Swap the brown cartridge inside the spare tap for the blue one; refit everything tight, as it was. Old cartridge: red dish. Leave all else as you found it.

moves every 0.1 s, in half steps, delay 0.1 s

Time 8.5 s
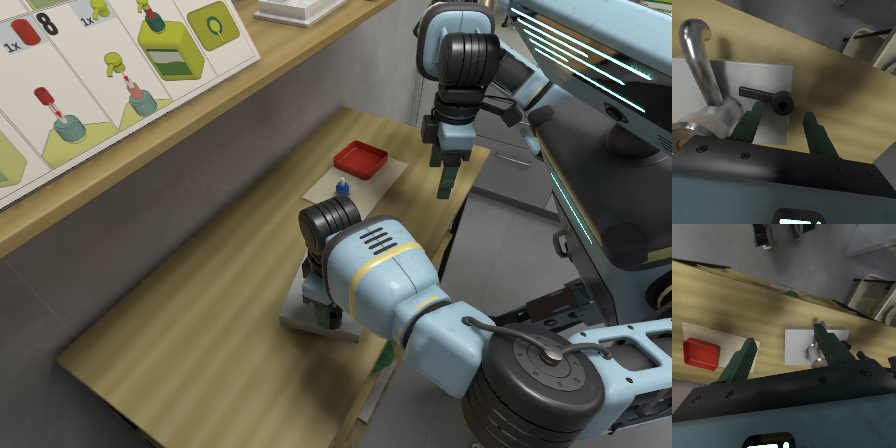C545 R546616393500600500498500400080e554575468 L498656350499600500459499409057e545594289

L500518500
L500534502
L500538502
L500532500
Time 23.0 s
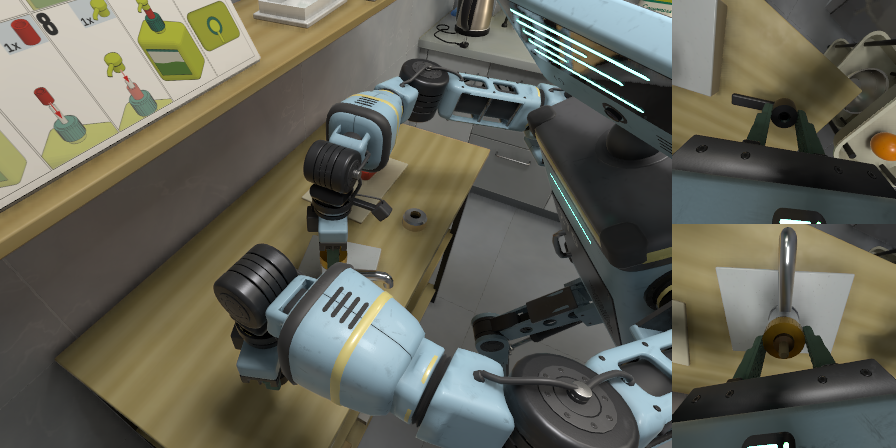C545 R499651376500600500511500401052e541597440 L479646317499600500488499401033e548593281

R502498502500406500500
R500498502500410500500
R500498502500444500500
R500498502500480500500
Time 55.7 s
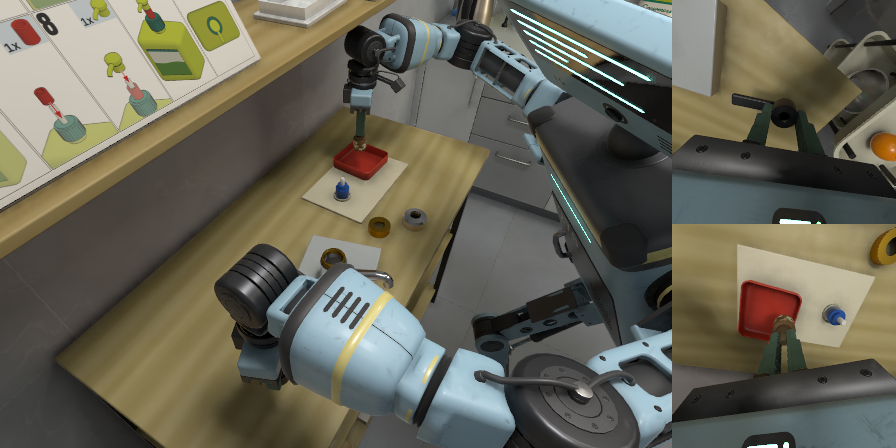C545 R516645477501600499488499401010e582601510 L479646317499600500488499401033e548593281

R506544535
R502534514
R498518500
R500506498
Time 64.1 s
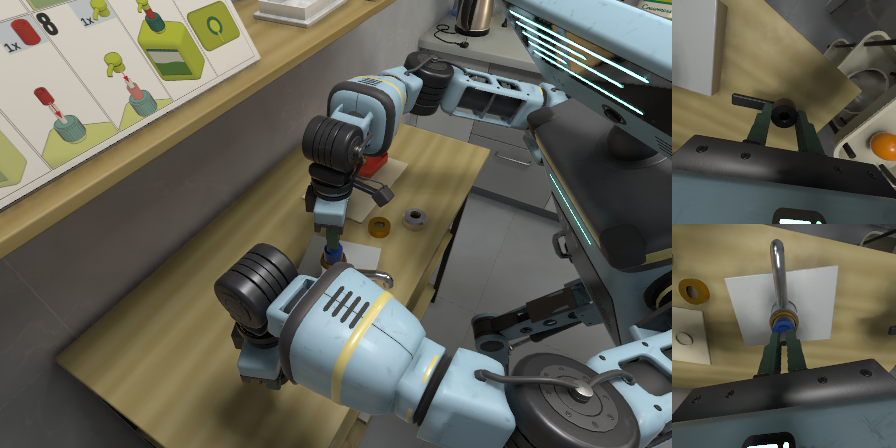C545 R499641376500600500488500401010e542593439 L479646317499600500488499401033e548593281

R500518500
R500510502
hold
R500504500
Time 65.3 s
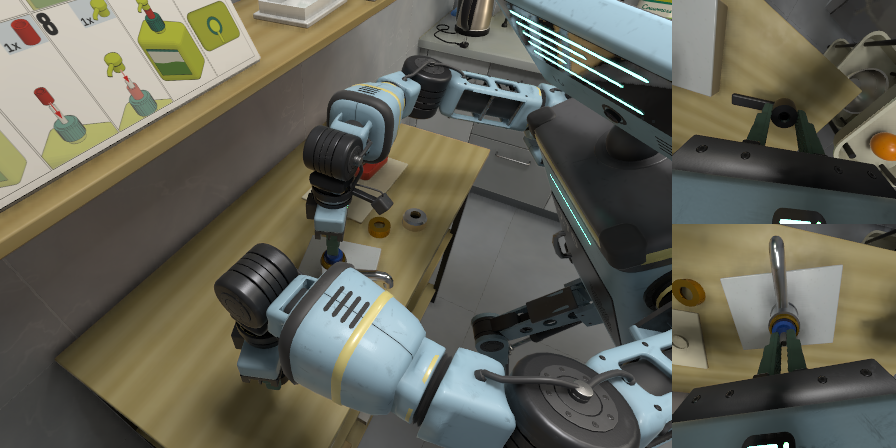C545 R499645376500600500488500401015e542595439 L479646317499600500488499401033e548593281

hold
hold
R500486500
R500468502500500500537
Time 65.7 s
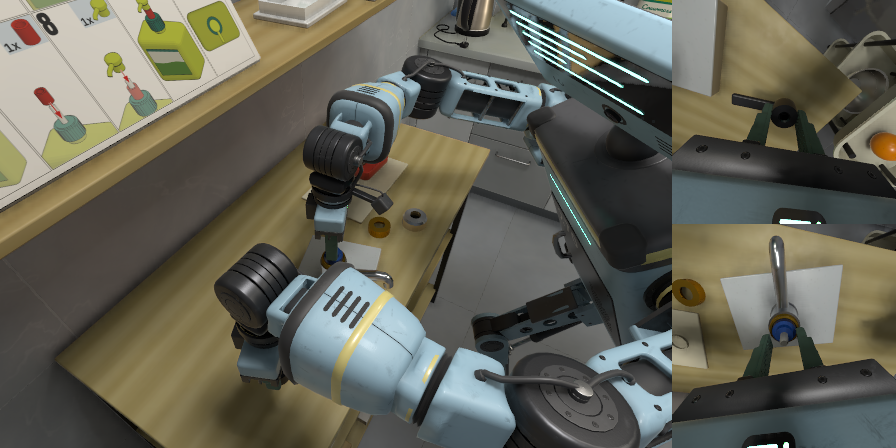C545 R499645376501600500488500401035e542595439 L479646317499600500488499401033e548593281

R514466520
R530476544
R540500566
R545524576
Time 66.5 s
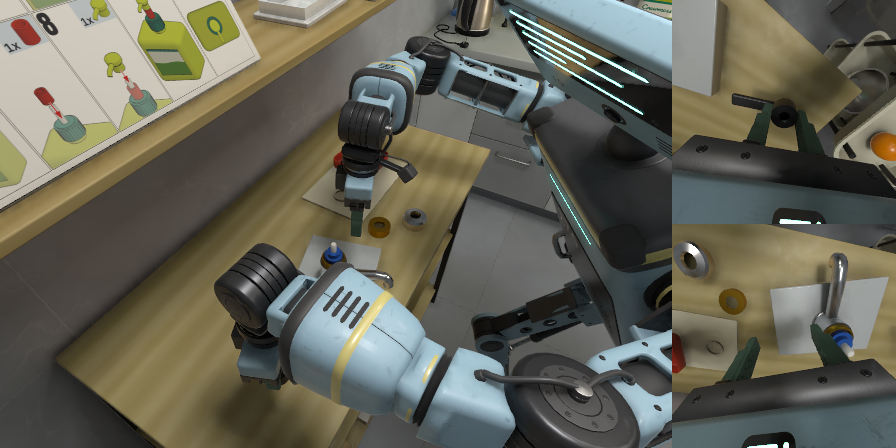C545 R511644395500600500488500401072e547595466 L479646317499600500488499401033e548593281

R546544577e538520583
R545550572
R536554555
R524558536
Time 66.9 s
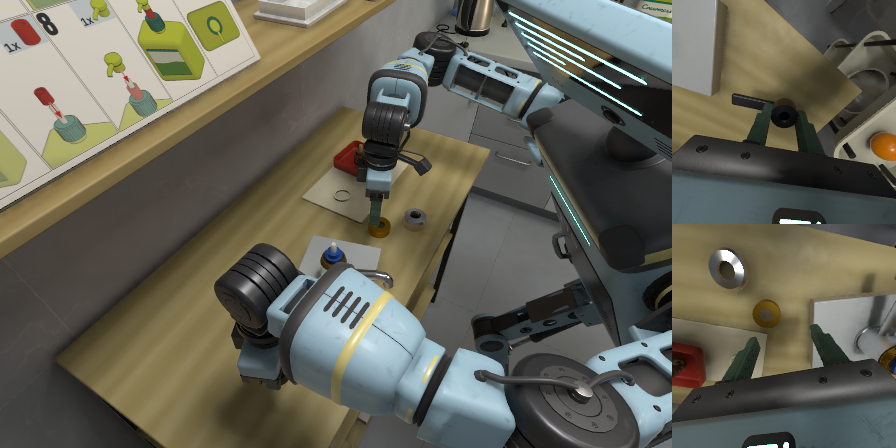C545 R523655414500600500488500401072e555599484 L479646317499600500488499401033e548593281

R512550520
R503538508
R500520502
hold
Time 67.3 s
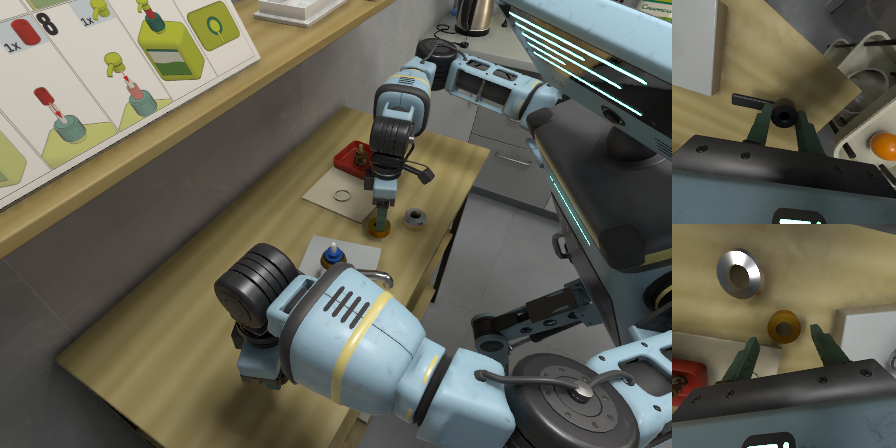C545 R527666419501600500488500401072e558605489 L479646317499600500488499401033e548593281

hold
R498520500
R498540500
R498544500
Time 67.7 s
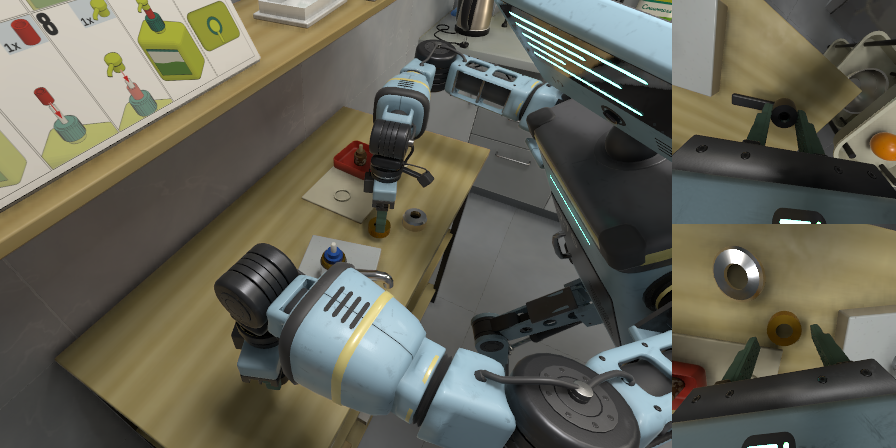C545 R527668420501600500488500401072e558606489 L479646317499600500488499401033e548593281

R500534500
R500518500e500502500
hold
hold
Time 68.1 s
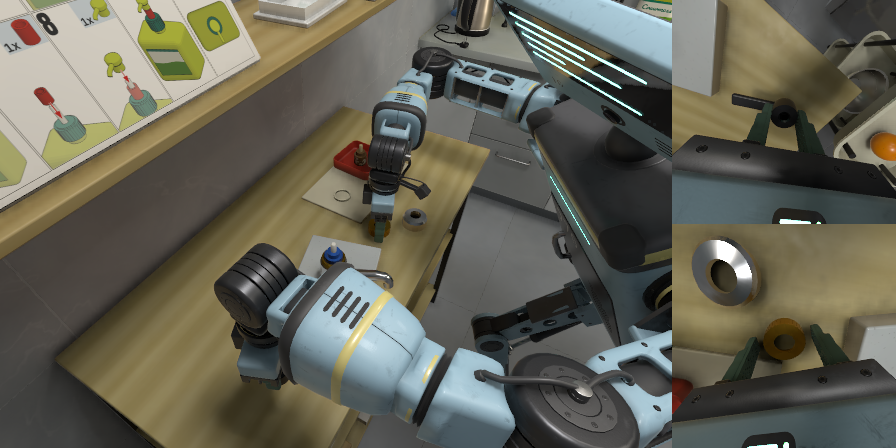C545 R527675420501600500488500401072e557610489 L479646317499600500488499401033e548593281

R500500500500500500460
R500500500500500500460
R500500500500500500460
R500500500500500500490
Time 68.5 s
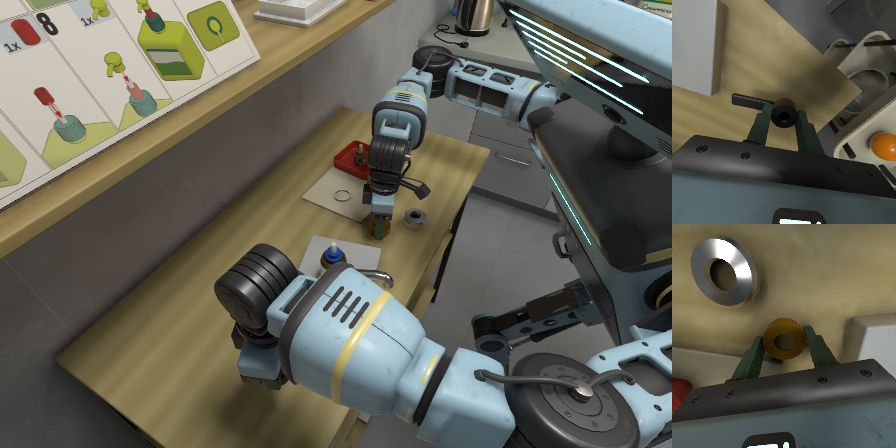C545 R527675420501600500488500401052e557609489 L479646317499600500488499401033e548593281

R500500500500500500490
R500500500500500500490
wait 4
R500478500500498500500
R500454500500494500500
R500426500500484500500
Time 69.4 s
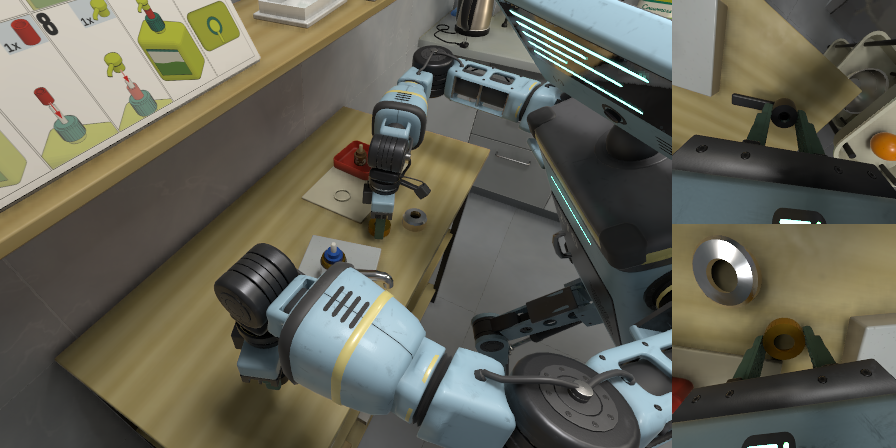C545 R527674420501600500488500401052e557609489 L479646317499600500488499401033e548593281

R500408498500474500500
R497400492500468500500e501450492 Le500500500
R491402485500466500500
R484412474500466500500
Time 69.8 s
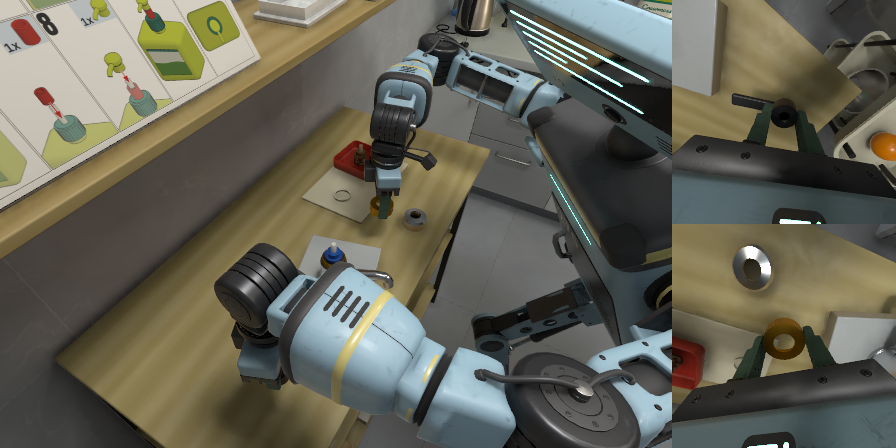C545 R526655419500600500505500400052e558600489 L479646317499600499488499401033e548593281

R475426462500464500500
R466444445500464500500
R460460432500464500500
R452478421500466500500e464484417
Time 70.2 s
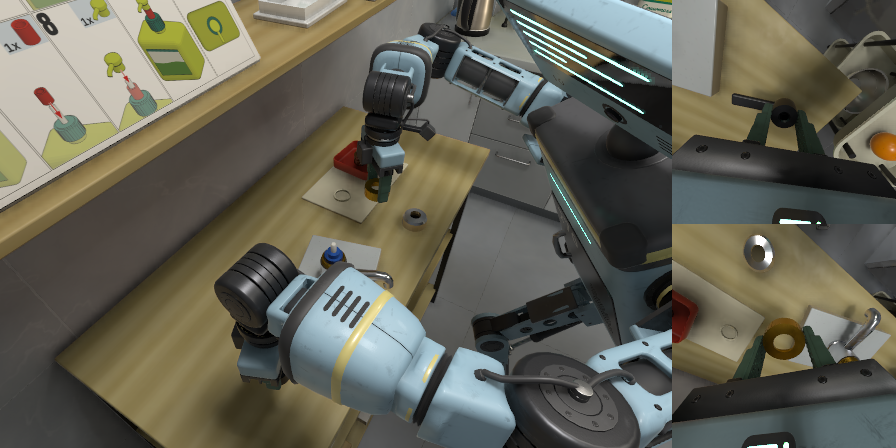C545 R521639411501600500532500405052e553593480 L479646317499600499488499401033e548593281

R447490414500468502500
R447498412500468502500
R447504412500470500500
R450506421500474502500
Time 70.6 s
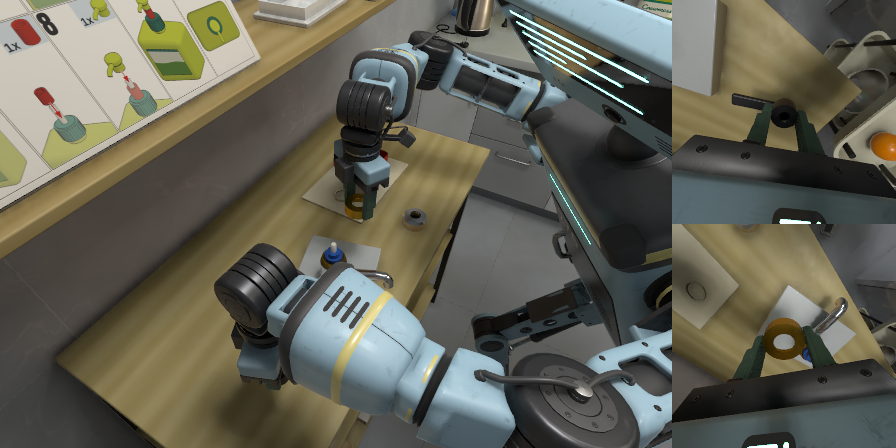C545 R510636393501600500555500416052e545591459 L479646317499600499488499401033e548593281

R458506432500478502500
R469504450498484502500
R479502469498490502500
R488500488
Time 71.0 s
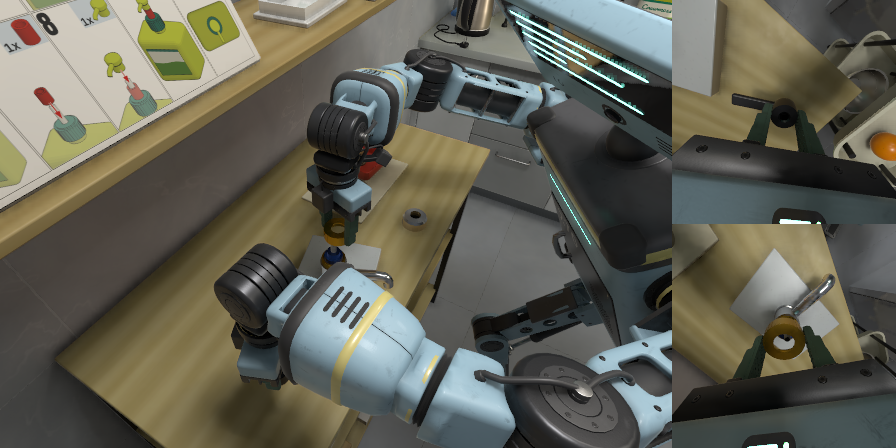C545 R501637378501600500568500427052e542593441 L479646317499600500488499401033e548593281

R495500497500498500500
hold
hold
R502516500
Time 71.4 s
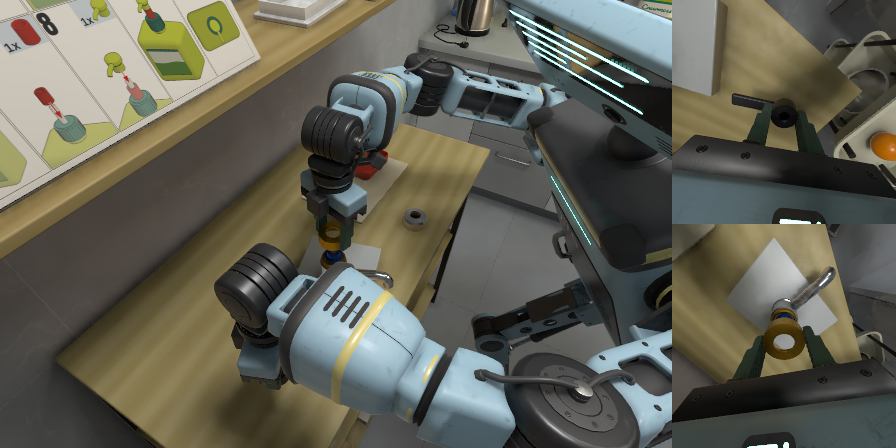C545 R499637376501600500570500429052e542593438 L479646317499600500488499401033e548593281

R502534502
R500542502
R500542500
R500536500
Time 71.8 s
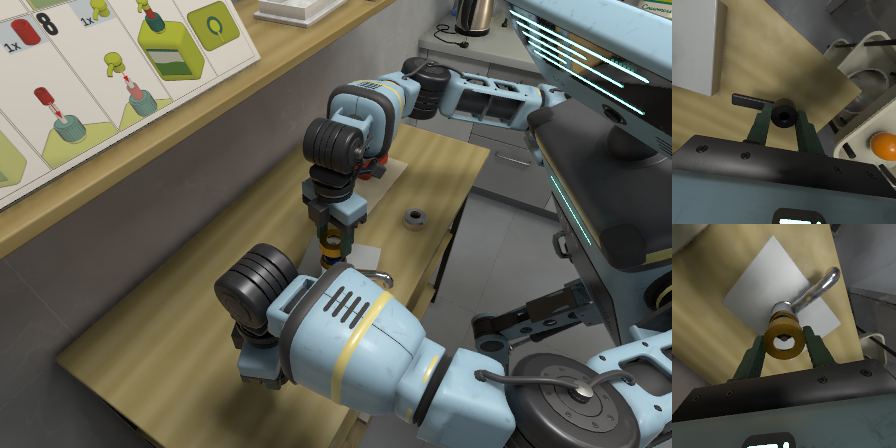C545 R499643376501600500570500429052e542596440 L479646317499600500488499401033e548593281

R500528500
R500514500
R500504500
R500500498
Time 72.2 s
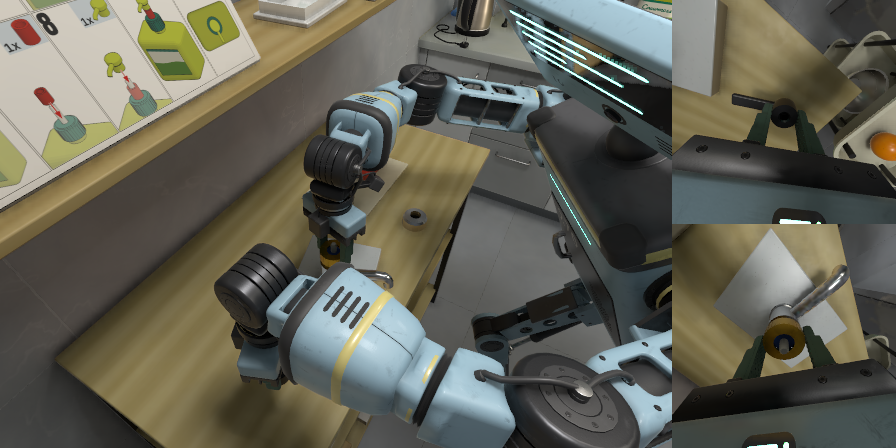C545 R499649376501600500570500429052e541599440 L479646317499600500488499401033e548593281

R500502498
R500504500
R500506502
R500506502
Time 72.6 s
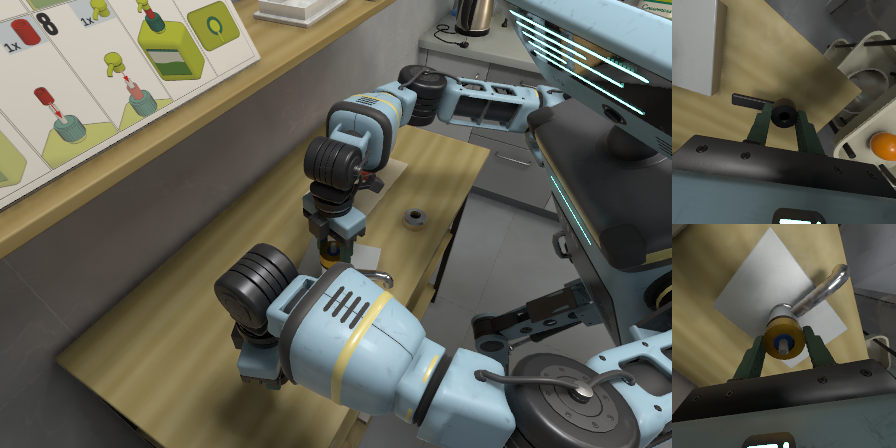C545 R499649376501600500570500429052e541599440 L479646317499600500488499401033e548593281

R500504500
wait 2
R500498500
R500492500
R500488500
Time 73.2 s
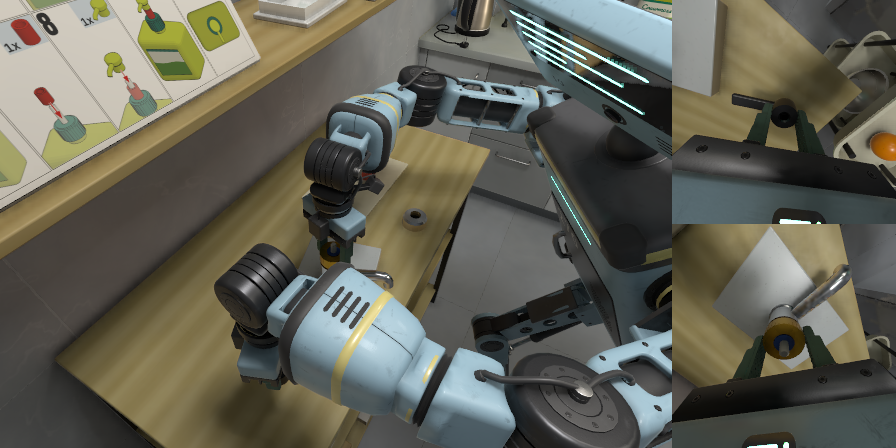C545 R499650376501600500570500429052e541600440 L479646317499600500488499401033e548593281

R500486500
R500488500
R502492500
R502506500
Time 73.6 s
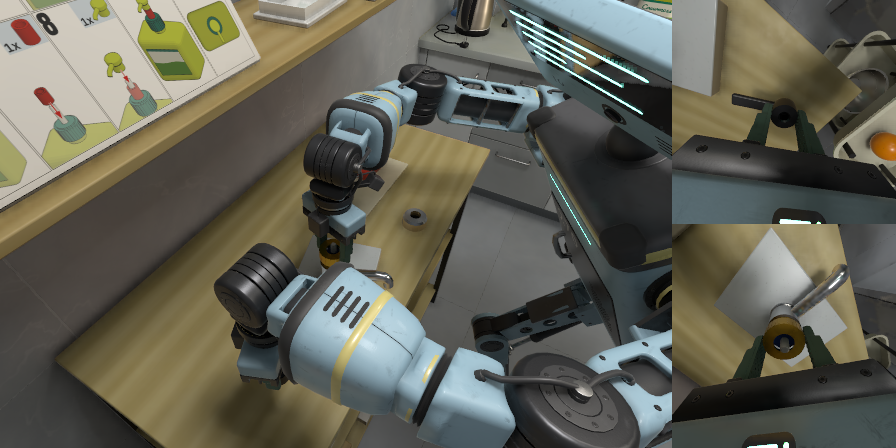C545 R499648376500600500570500429052e541599440 L479646317499600500488499401033e548593281

R500506502
hold
R500502502
R500504500
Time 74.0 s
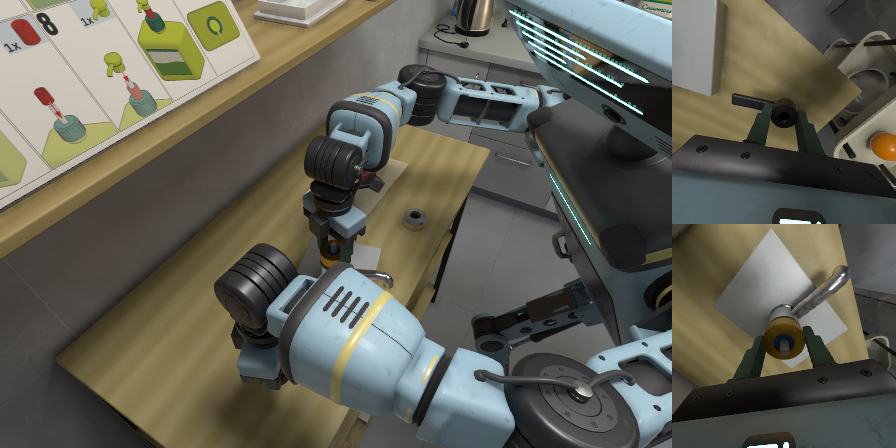C545 R499649376501600500570500429052e541599440 L479646317499600500488499401033e548593281

R500506498
R500506500
R500504498
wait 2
R500498500
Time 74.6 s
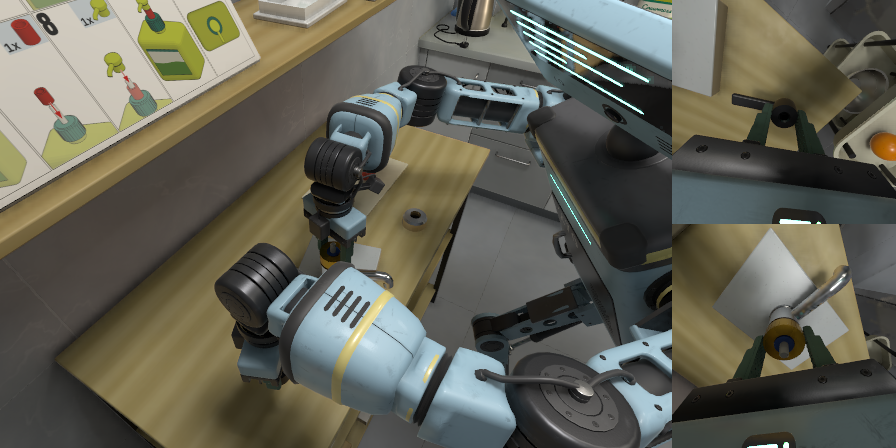C545 R500650376501600500570500429052e541600440 L479646317499600499488499401033e548593281

R500492500
R500488502
R500486500
R500488500
R502494502
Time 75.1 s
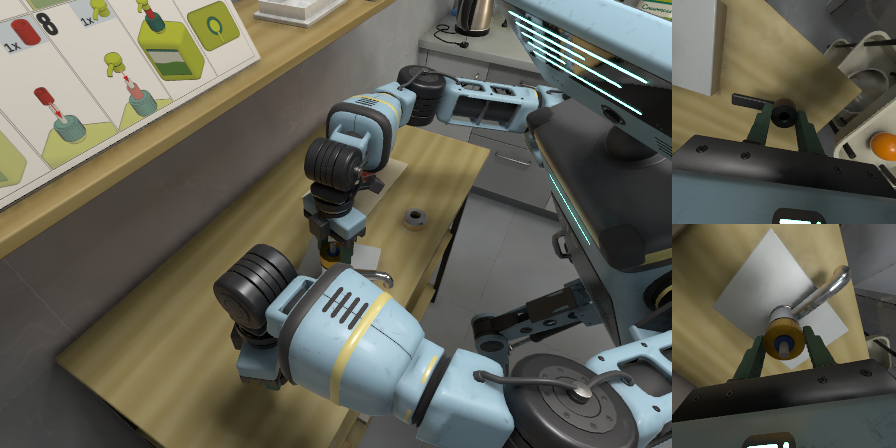C545 R499650376501600500570500429052e541600441 L479646317499600500488499401033e548593281

hold
R500506500
Re498496500
hold
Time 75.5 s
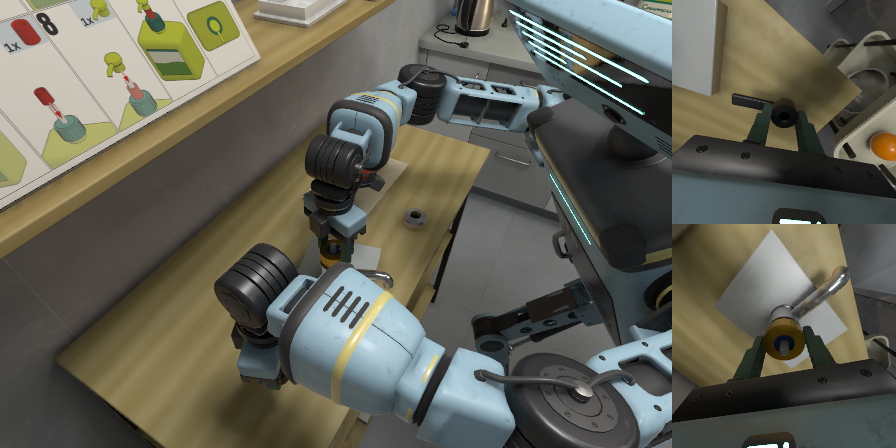C545 R500649376501600500570500429052e541599441 L479646317499600500488499401033e548593281

R500502500
R500506500
R500506500
R500504500
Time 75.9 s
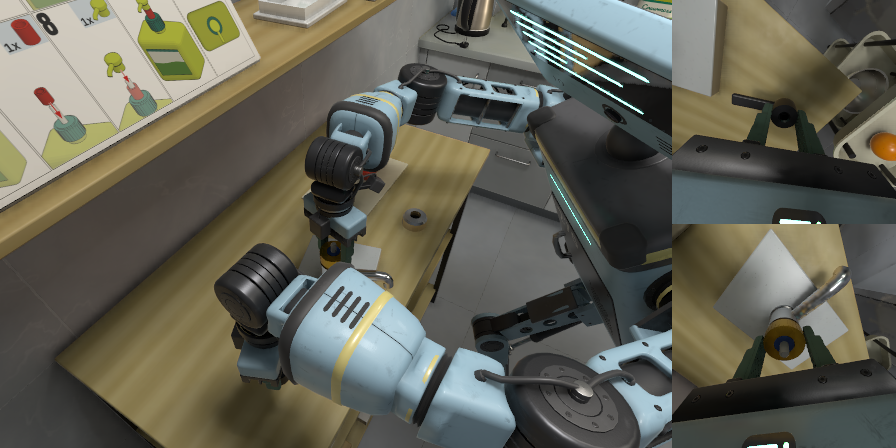C545 R500650376501600500570500429052e541599441 L479646317499600500488499401033e548593281

hold
hold
R500504500500546500500
R500504500500590500500
R498504500500606500500
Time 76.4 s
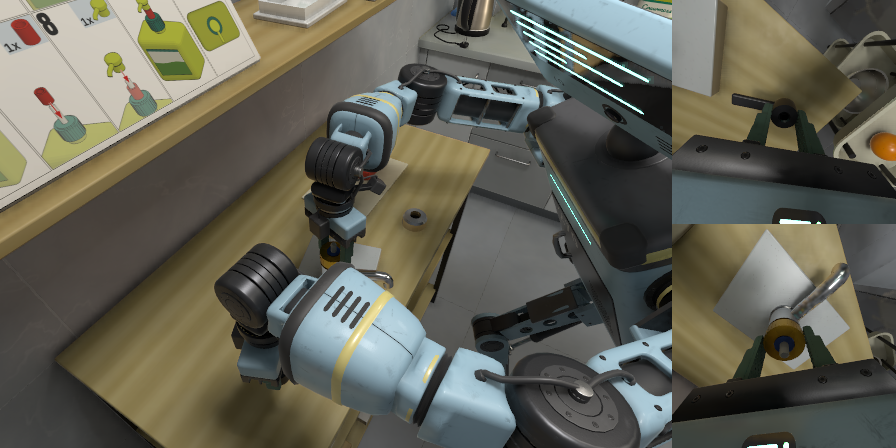C545 R500650376501600500560500420052e541599441 L479646317499600500488499401033e548593281

R498504500500608500500
R498504502500610500500e502490500
R498504502500610500500
R499504504500610500500
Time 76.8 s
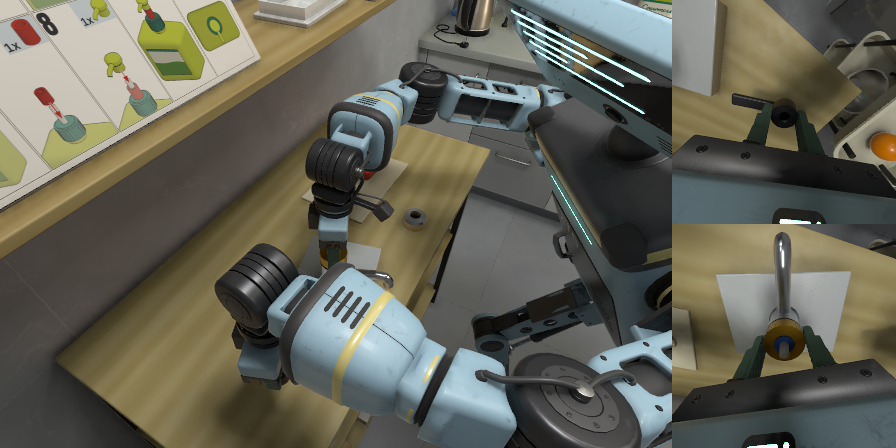C545 R500650376500600500485500401052e541598440 L479646317499600500488499401033e548593281

R499504504500610500500
R499504504500610500500
R499504506500608500500e502488502
R499504506500608500500
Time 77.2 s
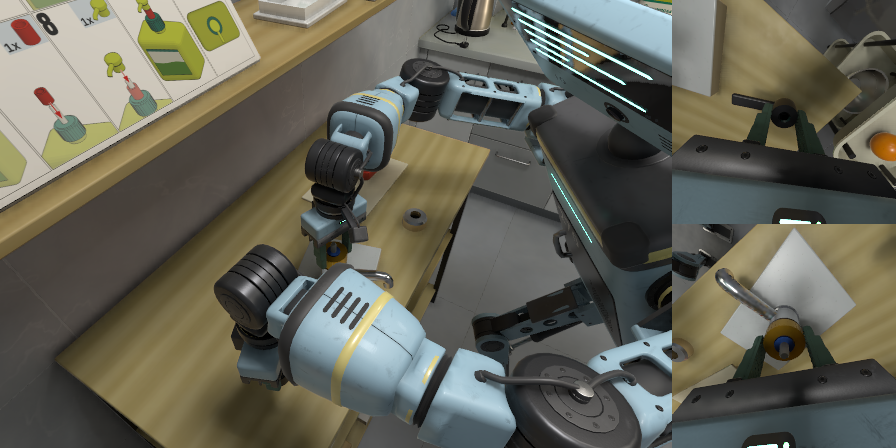C545 R500650376500600500418500443052e541596440 L479646317499600500488499401033e548593281

R501504506500610500500
R501504508500610500500
R503504508500610500500
R503506508502610500500e505486503
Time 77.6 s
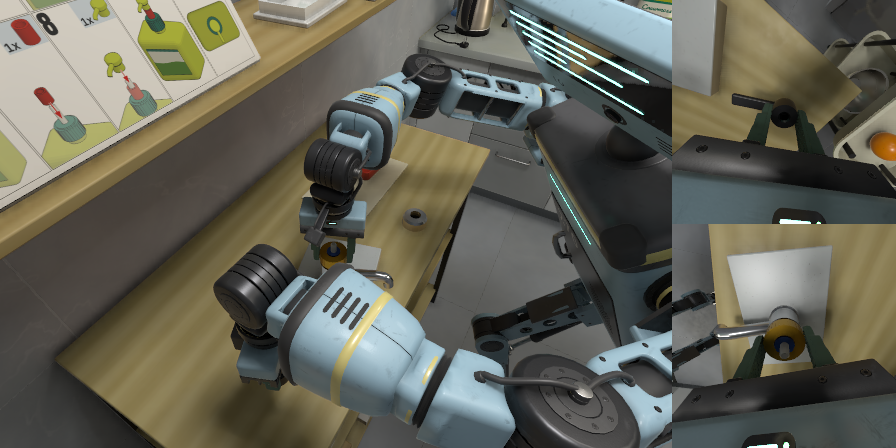C545 R499650375500600500402500520052e542594440 L479646317499600500488499401033e548593281

R503506508502610498500e504484497
R505506507502608498500
R505506507502610498500
R507506505500608498500
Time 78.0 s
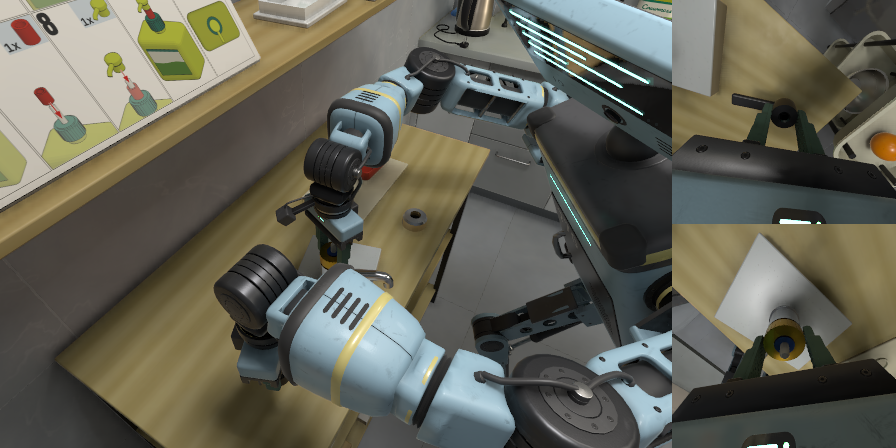C545 R499650376500600500448500585052e543591439 L479646317499600500488499401033e548593281

R507506505500610498500
R507506505500608498500
R507506503500608498500
R507506503500608498500
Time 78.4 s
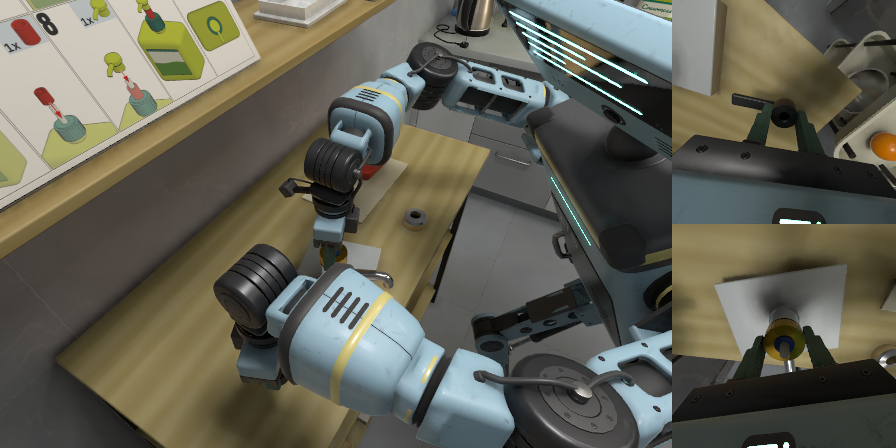C545 R499650376499600501526500597052e543589439 L479646317499600500488499401033e548593281

R506506501498608498500e506482497
R506506501498608498500
R506506501498610498500
R504506499498610500500
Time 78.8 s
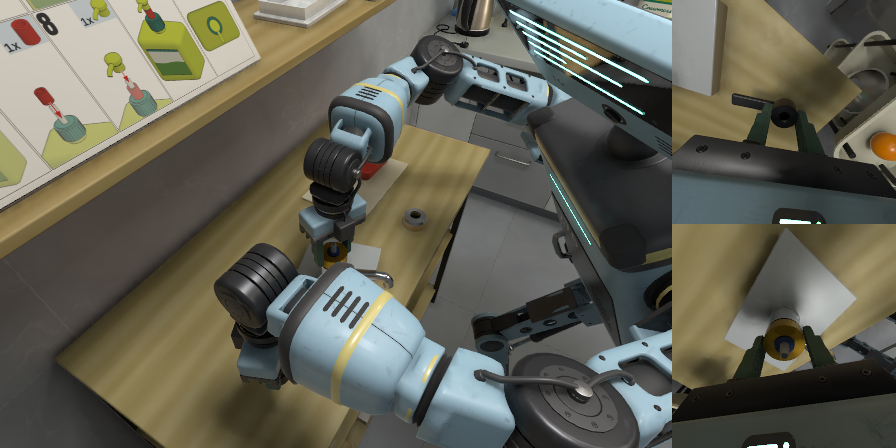C545 R499650377500600501588500548052e544585437 L479646317499600500488499401033e548593281

R504506499500602500500
R504506499500564500500
hold
R502506500500504500500
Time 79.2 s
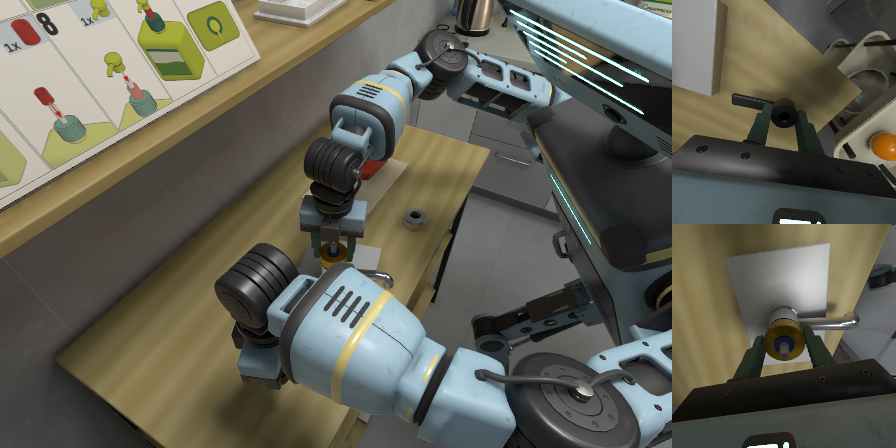C545 R499650377501600500599500483052e545582436 L479646317499600500488499401033e548593281

hold
R500500500
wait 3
R500500500500500500511
hold
hold
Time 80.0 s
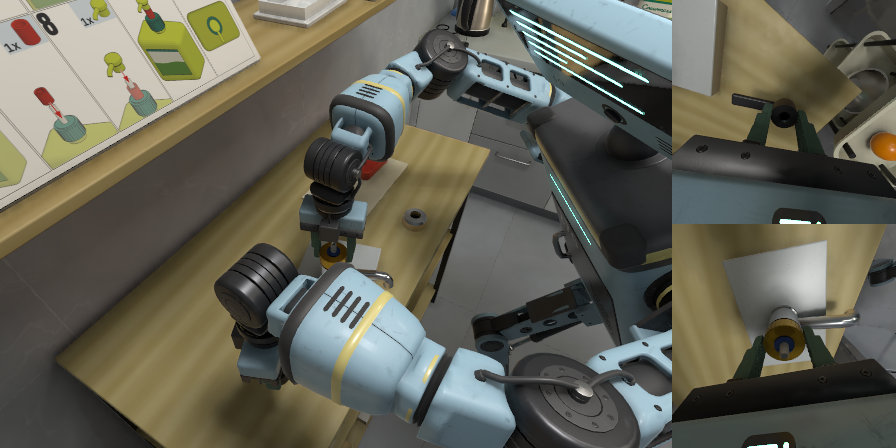C545 R499650377501600500598500481052e545582436 L479646317499600500488499401033e548593281

hold
R500500500500496500500
R500502500500464500500
R502504498500422500500
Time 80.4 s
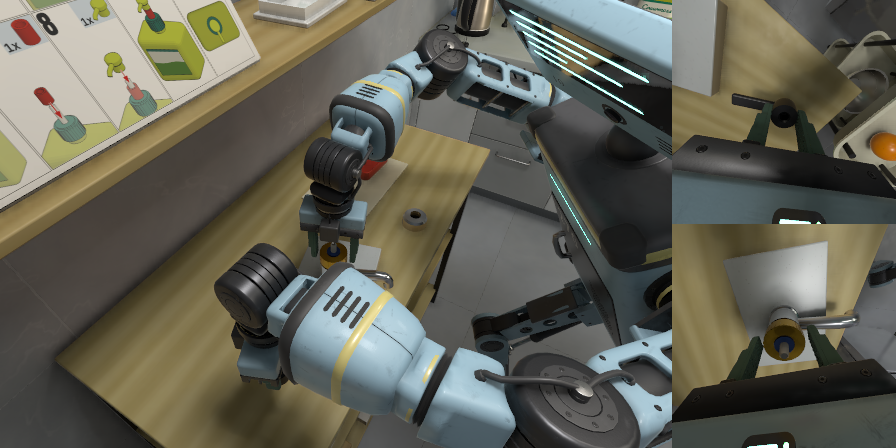C545 R499650377501600500599500486063e545582436 L479646317499600500488499401033e548593281

R502504500500398500500
R500502500500392500500
R500500500500392500500
R500500500500392500500
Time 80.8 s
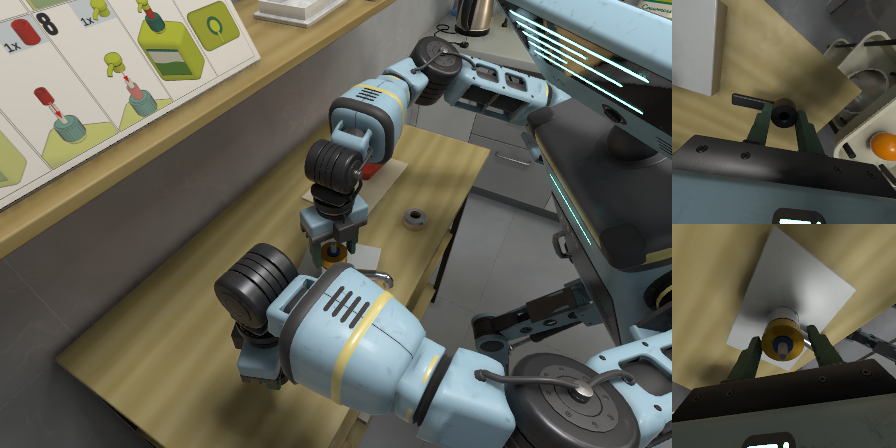C545 R500651376501600500582499557063e544586438 L479646317499600500488499401033e548593281

R500500500500394500500
R500500500500394500500
R500500500500392500500
R500500500500392500500e498506500
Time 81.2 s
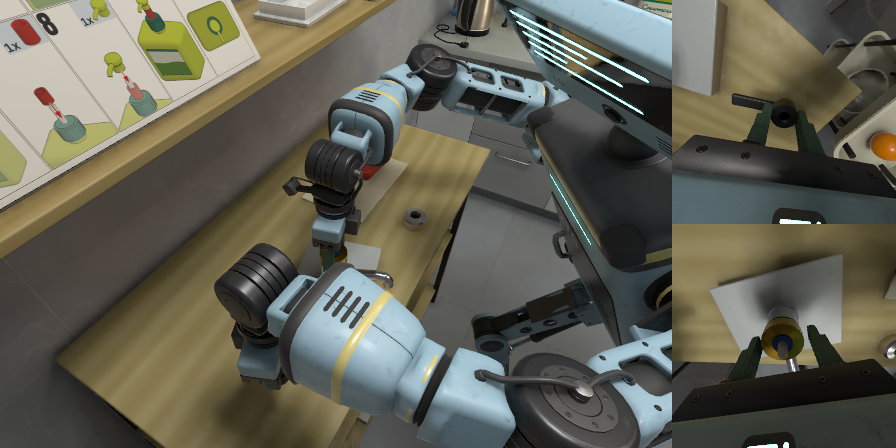C545 R500651376501600500515500599063e543590439 L479646317499600500488499401033e548593281

R500500500500392500500
R500500500500392500500
R500500500500394500500
R500498500500394500500
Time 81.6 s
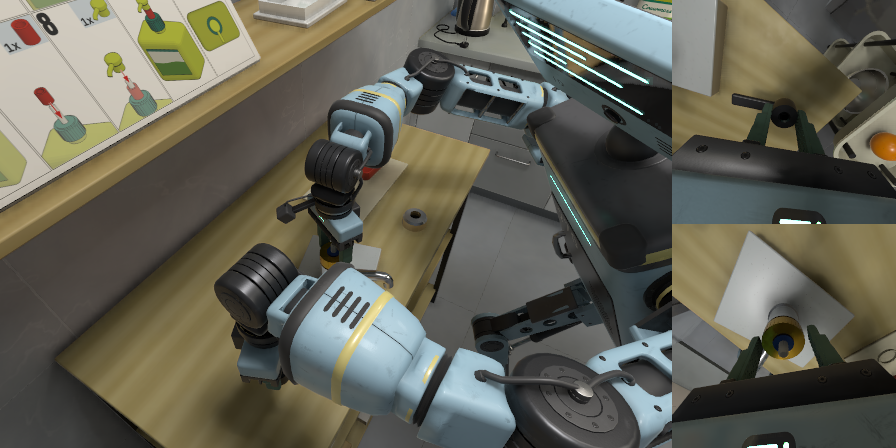C545 R500651376501600500438500579063e543592440 L479646317499600500488499401033e548593281

R500498500500392500500
R500500500500390500500
R500500500500392500500
R500500500500392500500e500502502
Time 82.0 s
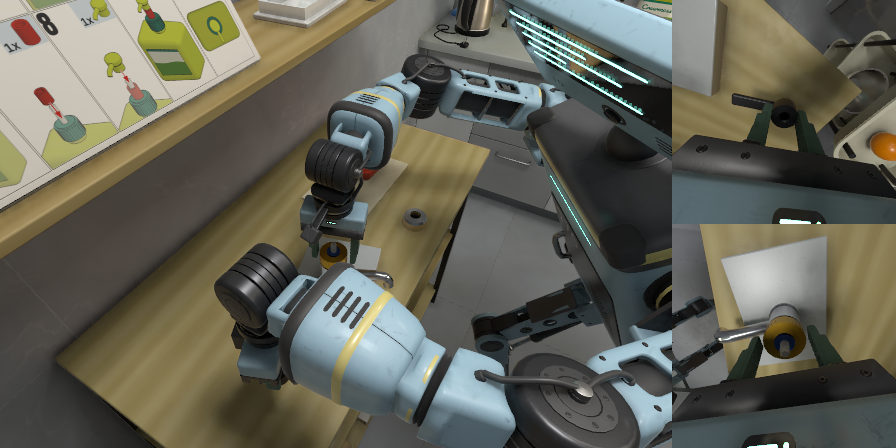C545 R500650376500600500400500509063e542595440 L479646317499600500488499401033e548593281

R500500500500392500500
R500500500500392500500
R500500500500394500500
R500500500500394500500
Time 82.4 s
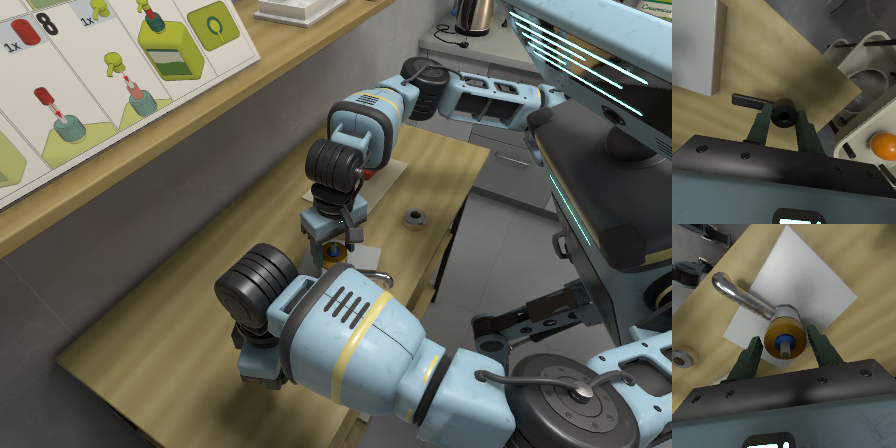C545 R500650376500600500425500434063e542596440 L479646317499600500488499401033e548593281

R500500500500392500500
R500500498500392500500
R500500500500392500500
R500498500500392500500
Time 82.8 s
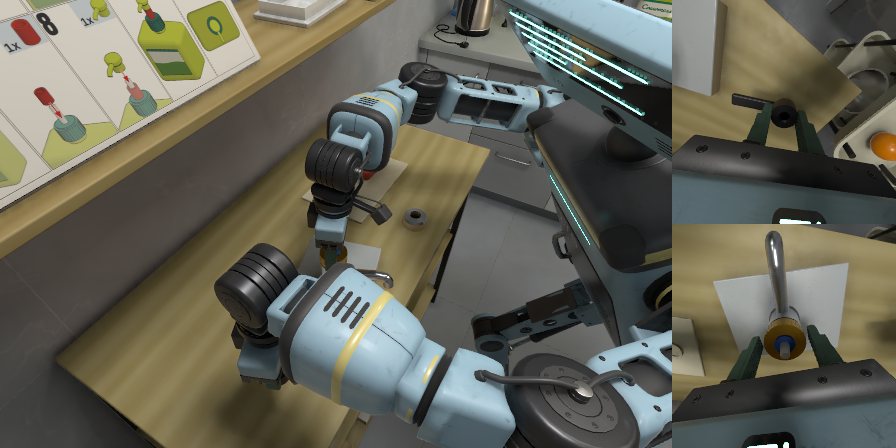C545 R500650376500600500496500400063e541598441 L479646317499600500488499401033e548593281

R500500500500392500500e500500500
R500500498500396500500
R500500500500430500500
R500500500500472500500
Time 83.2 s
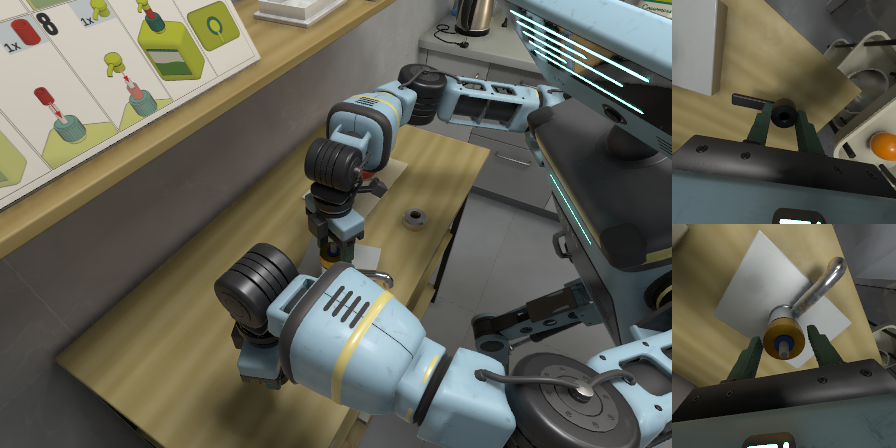C545 R500650376501600500566499425063e541599440 L479646317499600500488499401033e548593281

hold
R500500500500500500460
R500500500500500500460
R500500500500500500460
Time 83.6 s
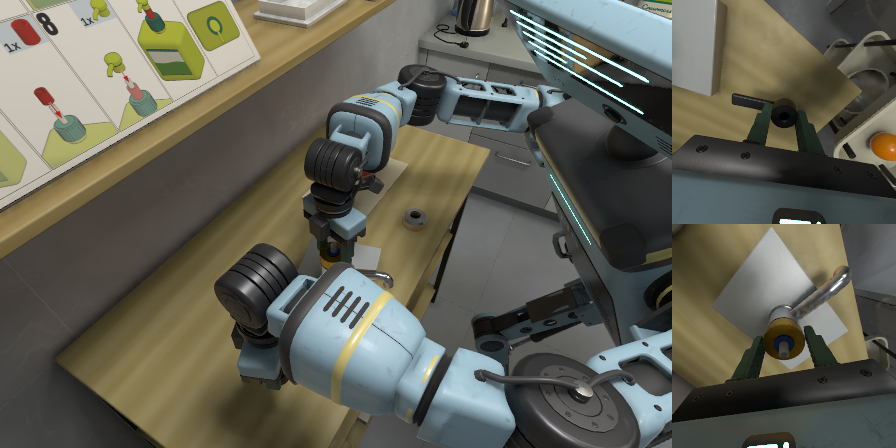C545 R499650376501600500571499430052e541599441 L479646317499600500488499401033e548593281

R500500500500500500490
R500500500500504500490
R500500500500538500490
R500500500500580500500
R500500500500602500500
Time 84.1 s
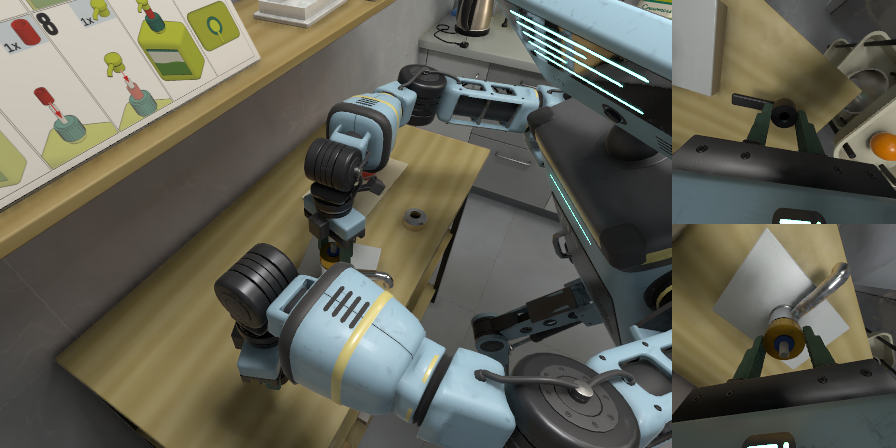C545 R500650376501600500562499422052e541599441 L479646317499600500488499401033e548593281

R500500500500606500500
R500500500500608500500
R500500502500608500500e502486498
R500500502500608500500
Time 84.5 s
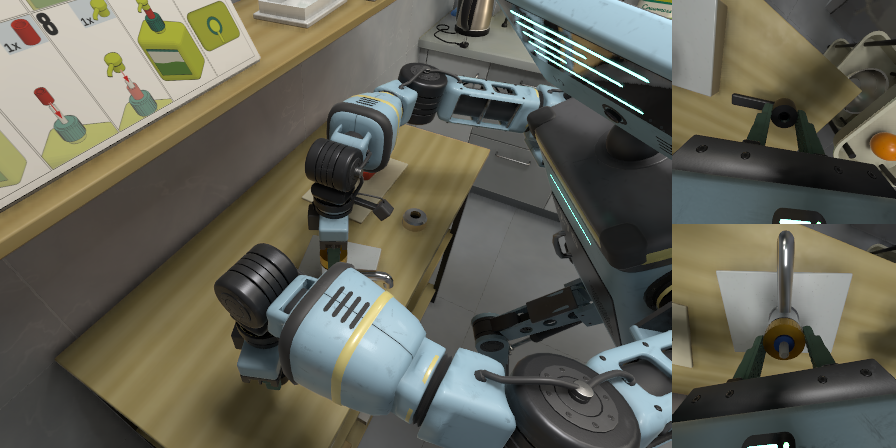C545 R500650376500600500489500401052e541599440 L479646317499600500488499401033e548593281

R500500502500608500500
R500500502500608500500
R500500502500608498500
R501500504500608498500
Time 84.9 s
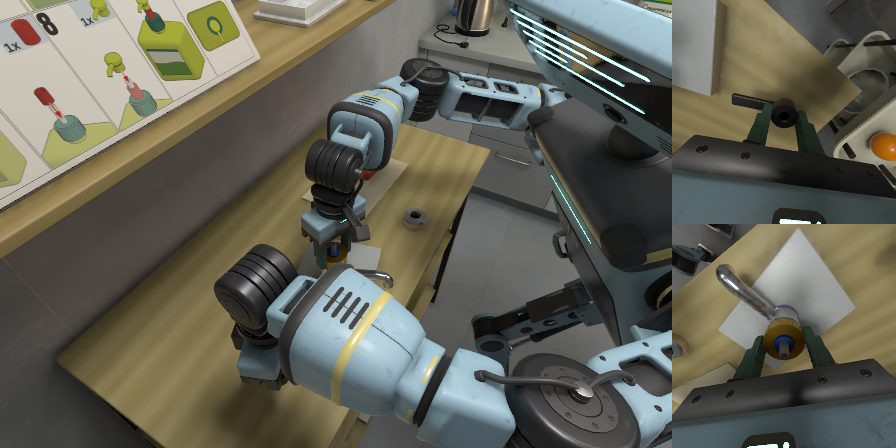C545 R499650376500600500420500440052e542596440 L479646317499600500488499401033e548593281

R501502504500608500500
R501502504500608500500e502486500
R503502504500608500500
R503502504500610500500
